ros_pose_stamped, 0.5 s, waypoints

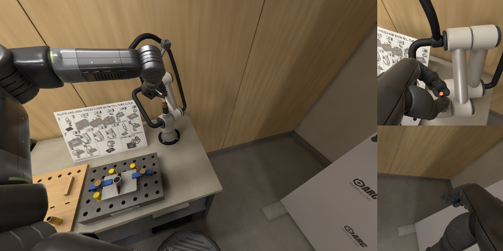R 349 -422 434, 0 0 -100, 99 -17 0, 96, tips 15 -12 123, 21 106 124, 4 106 125, -13 107 122, -28 104 102. L 560 232 395, 42 -31 -85, -33 -93 17, 3, tips 17 -39 124, 24 -53 125, 6 -61 124, -9 -40 59, -21 -40 53. Base. Head 12 44. Camera 73 15 711, 70 15 -70, 21 -98 0
right_pose: {position: {x: 0.3489, y: -0.4223, z: 0.4340}, orientation: {x: -0.765, y: -0.644, z: 0.000, w: 0.002}}
right_gripper: {position: 0.0960}
right_thumb: {thumb_x: 0.0150, thumb_y: -0.0120, thumb_z: 0.1231}
right_index: {index_x: 0.0211, index_y: 0.1056, index_z: 0.1242}
right_middle: {middle_x: 0.0040, middle_y: 0.1063, middle_z: 0.1253}
right_ring: {ring_x: -0.0125, ring_y: 0.1067, ring_z: 0.1216}
right_little: {little_x: -0.0281, little_y: 0.1044, little_z: 0.1022}
left_pose: {position: {x: 0.5603, y: 0.2318, z: 0.3951}, orientation: {x: 0.952, y: -0.139, z: 0.240, w: 0.126}}
left_gripper: {position: 0.0028}
left_thumb: {thumb_x: 0.0167, thumb_y: -0.0394, thumb_z: 0.1238}
left_index: {index_x: 0.0237, index_y: -0.0534, index_z: 0.1254}
left_middle: {middle_x: 0.0063, middle_y: -0.0610, middle_z: 0.1244}
left_ring: {ring_x: -0.0095, ring_y: -0.0404, ring_z: 0.0589}
left_little: {little_x: -0.0208, little_y: -0.0398, little_z: 0.0532}
base: {forward: 0.0000, left: 0.0000, turn_left: 0.000}
head: {pan: 0.209, tilt: 0.767}

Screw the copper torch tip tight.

right_pose: {position: {x: 0.3483, y: -0.4224, z: 0.4343}, orientation: {x: -0.765, y: -0.643, z: 0.000, w: -0.001}}
right_thumb: {thumb_x: 0.0149, thumb_y: -0.0120, thumb_z: 0.1231}
left_pose: {position: {x: 0.5591, y: 0.2348, z: 0.3956}, orientation: {x: 0.789, y: -0.550, z: 0.158, w: 0.222}}
left_gripper: {position: 0.0000}
left_thumb: {thumb_x: 0.0175, thumb_y: -0.0583, thumb_z: 0.1162}
left_index: {index_x: 0.0209, index_y: -0.0429, index_z: 0.1209}
left_middle: {middle_x: 0.0053, middle_y: -0.0507, middle_z: 0.1203}
left_ring: {ring_x: -0.0100, ring_y: -0.0421, ring_z: 0.0561}
left_little: {little_x: -0.0209, little_y: -0.0408, little_z: 0.0516}
base: {forward: -0.0001, left: -0.0001, turn_left: 0.000}
head: {pan: 0.199, tilt: 0.764}
